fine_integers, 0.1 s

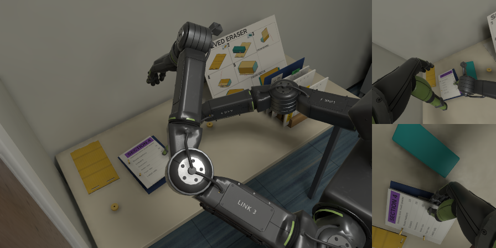R 638 110 832, 44 70 -56, -22 -52 -82, 7, tips 16 35 124, 23 57 127, 5 56 125, -12 54 122, -28 56 110. L 572 94 1179, 0 0 -100, -100 0 0, 96, tips 15 12 123, 21 -106 124, 4 -106 125, -13 -107 122, -28 -104 102. Base. Camera 43 564 1748, 51 -48 -72, -74 -67 -7
63775,10960,83191,-21290,5116,-3768,664,1636,3499,12433,2259,5733,12657,453,5594,12531,-1223,5389,12179,-2771,5552,11026,57196,9417,117930,22206,-22199,-25,9600,1503,1195,12310,2112,-10563,12425,398,-10617,12530,-1257,-10692,12153,-2817,-10435,10223,0,0,0

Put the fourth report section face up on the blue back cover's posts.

63751,11027,83224,-21330,5152,-3719,983,1643,3419,12420,2295,5827,12647,454,5779,12530,-1227,5576,12193,-2775,5757,11029,57192,9423,117922,22214,-22210,-32,9600,1503,1195,12310,2112,-10563,12425,398,-10616,12531,-1257,-10692,12153,-2817,-10435,10224,4,1,0
